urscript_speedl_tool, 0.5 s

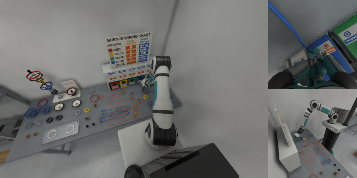R 115 873 765, -22 72 65, -20 -69 70, 19, tips 0 34 66, -12 14 90, 9 0 141, -10 1 142, 17 5 82. Base. Camera 919, 0 80 61, 100 0 0

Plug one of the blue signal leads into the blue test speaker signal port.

speedl(in_tool([0.000, -0.023, -0.012, 0.00, 0.00, 0.00]), a=5)
rq_move(223)
set_thumb([0.000, 0.000, 0.000])
set_index([0.000, 0.000, 0.000])
set_middle([0.000, 0.000, 0.000])
set_ring([0.000, 0.000, 0.000])
set_little([0.000, 0.000, 0.000])
set_base([0.000, 0.000, 0.000])
